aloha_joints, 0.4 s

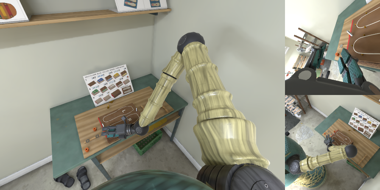R joints 108 29 23 132 -52 49 34, 568 -6 174, 48 80 -37, 8 -45 -89, 48. Torso joints 789. Base. Camera 125 -38 844, 67 -32 -68, -43 -90 0
[1.888, 0.514, 0.410, 2.297, -0.910, 0.849, 0.586, 0.43, 0.789, 0.000, 0.000, 0.000]

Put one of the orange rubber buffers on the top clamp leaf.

[2.044, 0.247, 0.424, 2.204, -0.841, 0.482, 0.572, 0.43, 0.790, 0.000, 0.000, -0.001]
